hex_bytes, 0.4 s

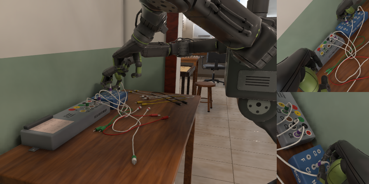R -137 253 1103, -10 99 5, -97 -8 -21, 1, tips 17 34 107, 19 56 108, 6 45 62, -10 43 56, -22 42 51. L -34 141 794, 0 100 0, 84 0 -55, 13, tips 17 -27 106, 17 -67 108, 6 -44 74, -10 -40 66, -21 -39 60. Base. Camera 333, 0 23 97, 100 -1 0

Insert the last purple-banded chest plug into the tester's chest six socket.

80D7F384F800800800FFF800800800800800800800800800800800800800800800800800800800800800DCC800800800800800800800800800800800800800800800800800800
